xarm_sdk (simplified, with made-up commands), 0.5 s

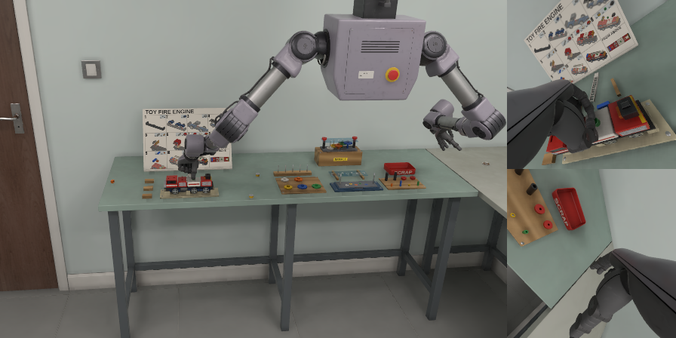R 322 -549 191, -23 -61 -76, 95 2 -30, 96, tips 15 -12 123, 26 105 124, 5 106 125, -16 106 122, -40 102 103. L 348 595 73, 1 0 -100, -97 -23 -1, 0, tips 16 -40 106, 21 -50 108, 5 -44 74, -11 -40 66, -27 -38 59. Base. Camera -1590 606 934, 91 -13 -39, -13 -99 2
right.set_servo_cartesian([321.9, -549.0, 191.1, -158.4, 35.0, 103.8])
right.set_gripper_position(850)
right.move_thumb(15.0, -12.1, 123.1)
right.move_index(25.9, 105.4, 124.4)
right.move_middle(5.0, 106.3, 125.3)
right.move_ring(-16.1, 106.2, 121.7)
right.move_little(-39.7, 102.0, 103.2)
left.set_servo_cartesian([348.1, 595.0, 72.8, -179.3, 0.0, -76.5])
left.set_gripper_position(0)
left.move_thumb(15.8, -39.9, 106.4)
left.move_index(21.2, -50.2, 107.9)
left.move_middle(5.0, -43.7, 74.2)
left.move_ring(-11.3, -39.7, 65.9)
left.move_little(-27.0, -37.6, 59.2)
base.move(0.0, 0.0, 0.0)

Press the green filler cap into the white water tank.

right.set_servo_cartesian([321.2, -551.3, 192.1, -158.3, 35.1, 103.9])
right.move_thumb(15.0, -12.0, 123.1)
right.move_ring(-16.1, 106.2, 121.8)
left.set_servo_cartesian([342.3, 591.3, 55.0, -179.7, 0.3, -76.1])
left.set_gripper_position(5)
left.move_thumb(16.2, -41.8, 105.4)
left.move_index(21.2, -46.9, 106.1)
left.move_middle(5.0, -43.7, 72.2)
left.move_ring(-11.3, -39.7, 63.9)
left.move_little(-27.1, -37.6, 58.2)
